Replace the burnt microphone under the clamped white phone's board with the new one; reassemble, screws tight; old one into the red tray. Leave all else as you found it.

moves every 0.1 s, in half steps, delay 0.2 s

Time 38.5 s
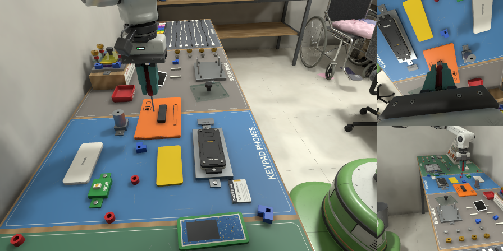C537 R476569377500600500401500516015e514485308

R561504485498588499500e537526470
R563504484500592500500e537512470
R563504484501594498500e537506470
R563506484501594498500e537510473
R559510487500594500500e531504478
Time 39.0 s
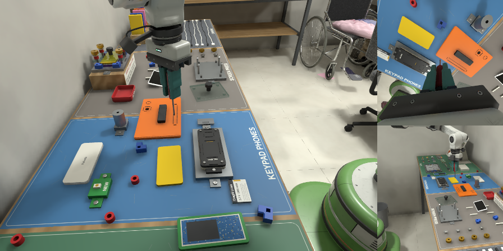C537 R491570373499600500440500580015e524489300

R554512487500590500500e529508481
R537518490498582499500e521516488
R524524495500570500500e512512494
R511522498500550500500e500502500
R506516499500530500500
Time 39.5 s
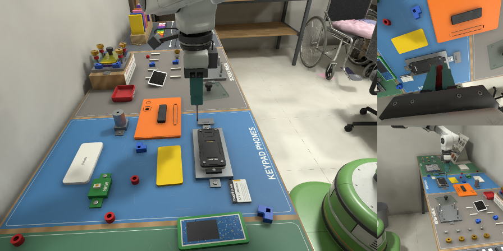C537 R503574370500600500514500599015e530492295

R500508500500514500500
R500502500
hold
hold
hold
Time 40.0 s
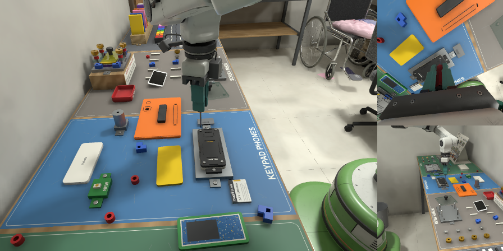C537 R505577370500600500534500594015e530492296

R500504500500462500500
R500510500500428500500
R500510500500442500500
R500508500
R500506500
R500506500
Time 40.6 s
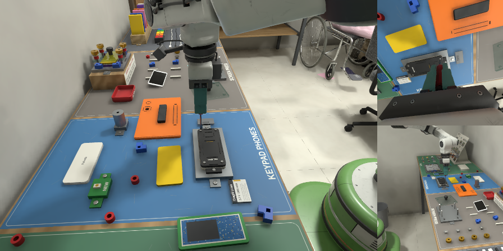C537 R504579370500600500499500600015e532497295

R500504500
R500504500
hold
hold
R500500500500452500500
